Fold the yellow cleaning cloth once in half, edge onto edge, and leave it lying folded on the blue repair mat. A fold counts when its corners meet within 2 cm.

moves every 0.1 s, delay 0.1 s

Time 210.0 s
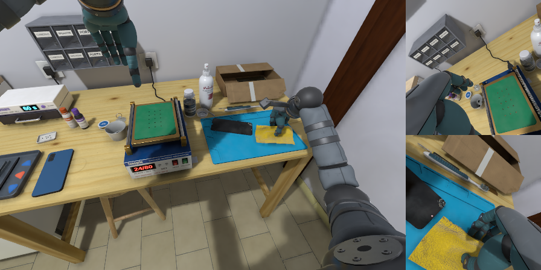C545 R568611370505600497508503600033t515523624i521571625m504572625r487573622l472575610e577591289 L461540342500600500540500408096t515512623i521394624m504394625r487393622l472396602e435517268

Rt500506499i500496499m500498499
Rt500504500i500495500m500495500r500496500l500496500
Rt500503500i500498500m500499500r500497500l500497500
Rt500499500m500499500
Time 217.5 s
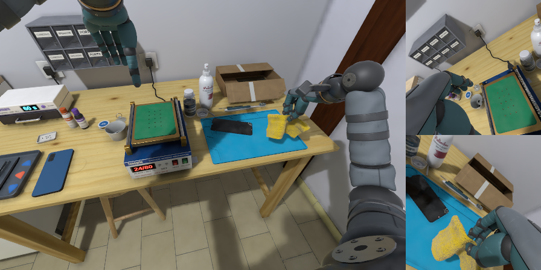C545 R569587358499600505479495598000t516543623i521556625m504555624r487551622l473553610e585585285 L461540342500600500540500408096t515512623i521394624m504394625r487393622l472396602e435517268

R502511490500484500500
R502512491500484500500i499494498
R502513492500485500500
R501513495500486500500
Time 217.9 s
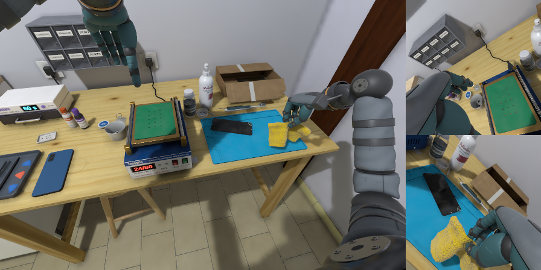C545 R570591355498600505460495591000t516543623i521556625m504555624r487551622l473553610e586587283 L461540342500600500540500408096t515512623i521394624m504394625r487393622l472396602e435517268

R499512499500488500500
R498512504500493500500
R498512509500497500500
R497513512
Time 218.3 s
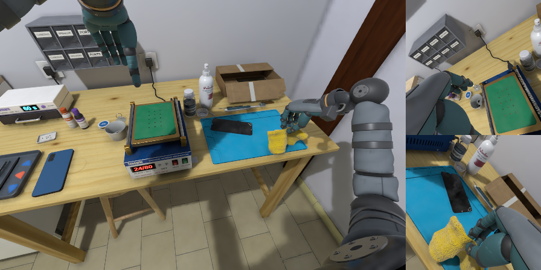C545 R570598354497600504442495581000t515543623i521556625m504555624r487551622l473553610e586588282 L461540342500600500540500408096t515512623i521394624m504394625r487393622l472396602e435517268

R497513513
R497514514501500500500
R496514515
R496513516
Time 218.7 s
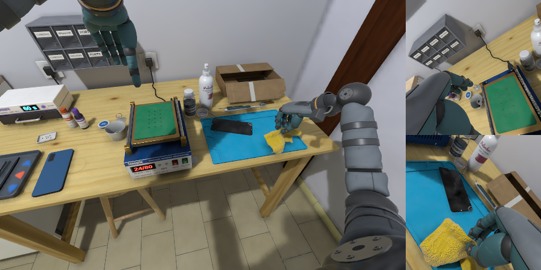C545 R569604361497600504441495581000t515543623i521556625m504555624r487551622l473553610e584588284 L461540342500600500540500408096t515512623i521394624m504394625r487393622l472396602e435517268

R496511515500502499500
R497510514
R497508513501503500500
R498506512
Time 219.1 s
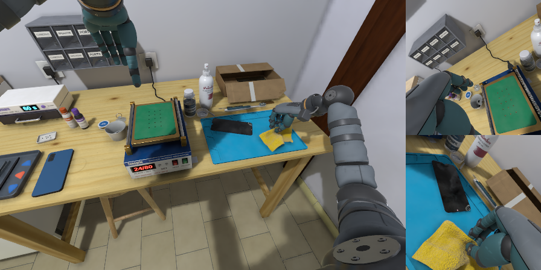C545 R567609368497600503442496582000t515543623i521556625m504555624r487551622l473553610e581588288 L461540342500600500540500408096t515512623i521394624m504394625r487393622l472396602e435517268

R498504509501502500500
R498502506
R498500503500501500500
hold
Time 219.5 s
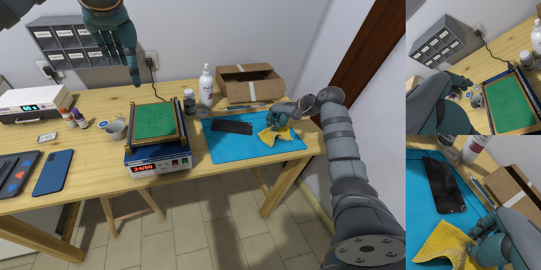C545 R567612373497600504445495583000t515543623i521556625m504555624r487551622l473553610e579587291 L461540342500600500540500408096t515512623i521394624m504394625r487393622l472396602e435517268

hold
hold
R500499497500501500500
R500500496499502499500
R501500493498503498500
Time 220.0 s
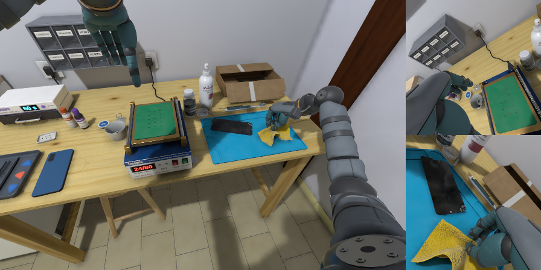C545 R567612373497600504445495584000t515543623i521556625m504555624r487551622l473553610e579587291 L461540342500600500540500408096t515512623i521394624m504394625r487393622l472396602e435517268

R501500491498504499500
R502500491499505500500
R502500491500504500500
R501500492500503500500
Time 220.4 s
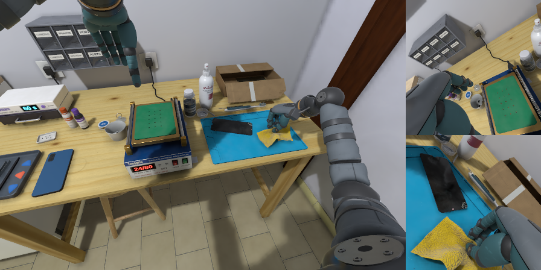C545 R568612370499600502451498587000t515543623i521556625m504555624r487551622l473553610e580588289 L461540342500600500540500408096t515512623i521394624m504394625r487393622l472396602e435517268

R500499494500503500500
R500499496
R500499498
hold
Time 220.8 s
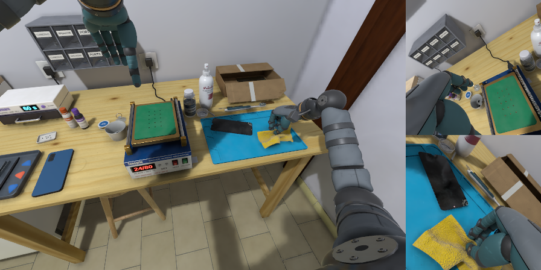C545 R568612368499600502454498589000t515543623i521556625m504555624r487551622l473553610e580590286 L461540342500600500540500408096t515512623i521394624m504394625r487393622l472396602e435517268

hold
R499499500501501500500
R499499502502502501500m500499500
R498499503503503501500t500502499i500496498m500500501r500502500l499502500
R498498503503504501500t500496501i500500499m500502501r500506500l500505500
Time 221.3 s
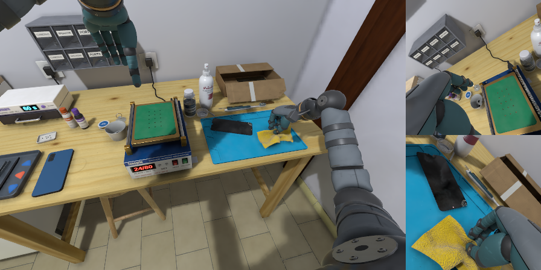C545 R568612369499600503455497589000t515543623i521556625m504555624r487551622l473553610e580590286 L461540342500600500540500408096t515512623i521394624m504394625r487393622l472396602e435517268

R498497504504506502500t500488502i500507500m500508501r500511500l500512500
R498498504505507502500t500492502i500504501m500504501r500507500l500505500
R498498503506508502500t500490501i500508501m500507500r500509500l501506499
R498497503506508502500t500497500i500502500m500502500r500503500l500503500
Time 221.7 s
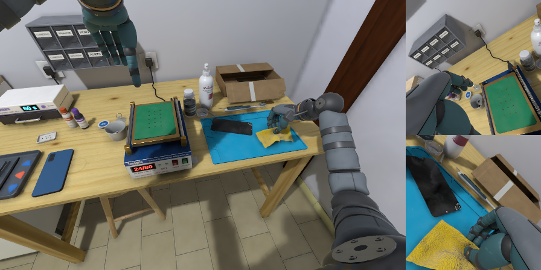C545 R567612371496600508462491592008t515536624i521559625m504560625r487559622l473561610e579592285 L461540342500600500540500408096t515512623i521394624m504394625r487393622l472396602e435517268

R498494504506509502500t500493500i500506500m500507500r500507500l500508500
R498491503507509502500t500499500i500501500m500501500r500501500l500503500
R500486500507508502500t500494500i500506500m500506500r500506500l500507500
R503481496507507501500t500498500i500501500m500501500r500501500l500502500
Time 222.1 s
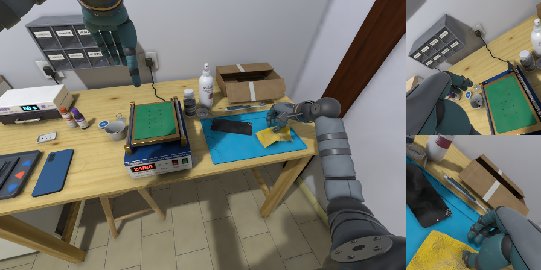C545 R566609374495598519476480595022t515529625i521565626m504566625r487566622l473567609e577596283 L461540342500600500540500408096t515512623i521394624m504394625r487393622l472396602e435517268

R508479490507506501500t500493500i500507500m500506500r500507500l500507500
R513480484506505501500e502506490
R516485481505502501500m500504500r500504500
R516490480505500501500
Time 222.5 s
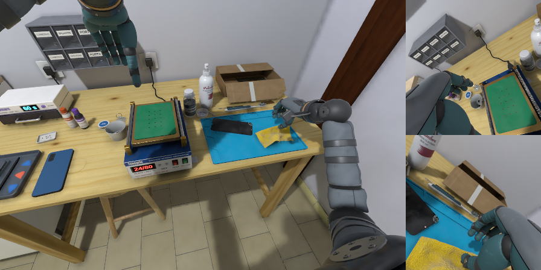C545 R569602372495596529485471595030t515524625i521570626m504569625r487570622l473572609e578598279 L461540342500600500540500408096t515512623i521394624m504394625r487393622l472396602e435518268

R510496486503500500500
hold
hold
hold
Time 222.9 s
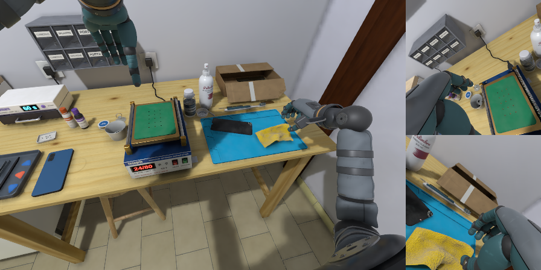C545 R575601364495594534487465593036t515522625i521572626m504572625r487573622l473575609e578602272 L461542341500600500539500408096t515512623i521394624m504394625r487393622l472396602e435519267

hold
hold
R503505499502500500500
R507512500503500501500
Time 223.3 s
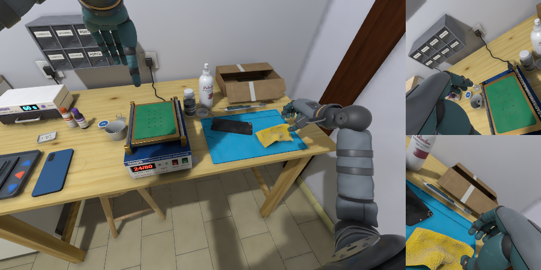C545 R575601364495594534487466593036t515522625i521572626m504572625r487573622l473575609e579602272 L461542341500600500539500408096t515512623i521394624m504394625r487393622l472396602e435519267

R509518500503500501500
R508520501
R505518500
R501514499
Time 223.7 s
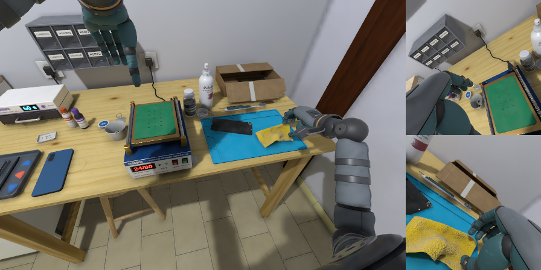C545 R578608365494593537487462592036t515522625i521572626m504572625r487573622l473575609e577605269 L461542341500600500539500408096t515512623i521394624m504394625r487393622l472396602e435519267

R499509499
R500506499
R503503501
R505500503
